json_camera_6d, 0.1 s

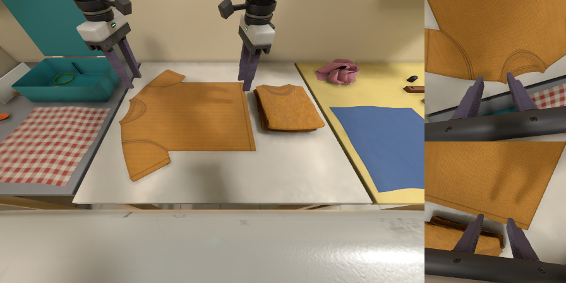R 109 -204 485, 0 55 84, -15 -83 54, 49. L -272 -213 485, 0 54 84, -16 83 -53, 49. Base. Head 0 57. Camera 1172, 0 -54 -84
{"right": {"position": [0.109, -0.204, 0.485], "rotation": [-0.989, 0.127, -0.082, -0.151, -0.829, 0.539], "gripper": 0.049}, "left": {"position": [-0.272, -0.213, 0.485], "rotation": [0.986, 0.138, -0.090, -0.165, 0.829, -0.534], "gripper": 0.049}, "base": [0.000, 0.000, 0.000], "head": [0.000, 0.999]}

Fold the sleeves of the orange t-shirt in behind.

{"right": {"position": [0.111, -0.209, 0.503], "rotation": [-0.998, 0.048, -0.031, -0.057, -0.840, 0.540], "gripper": 0.047}, "left": {"position": [-0.274, -0.215, 0.504], "rotation": [0.998, 0.058, -0.039, -0.070, 0.839, -0.540], "gripper": 0.047}, "base": [0.000, 0.000, 0.000], "head": [0.000, 0.999]}
